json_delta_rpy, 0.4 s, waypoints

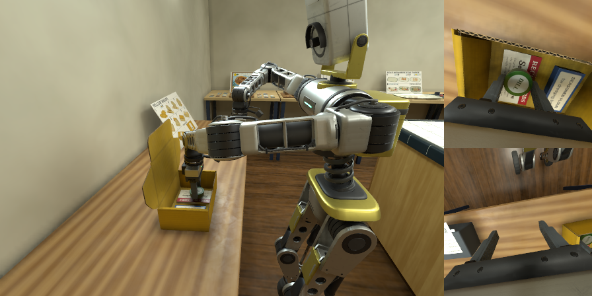R 319 -241 148, 0 0 -100, 0 100 0, 85. L 478 -5 36, 0 0 -100, 0 100 0, 54. Base. Camera 318 681 517, 8 -91 -40, -100 -8 -1

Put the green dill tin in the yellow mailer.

{"right": {"position": {"x": -0.1, "y": 0.0, "z": 0.0}}, "left": {"position": {"x": 0.7, "y": -0.1, "z": -9.1}, "rotation": {"roll": -0.1, "pitch": 0.0, "yaw": 0.0}, "grip": 0.59}, "base": {"forward": 0.1, "left": 0.0, "turn_left": 0.0}}
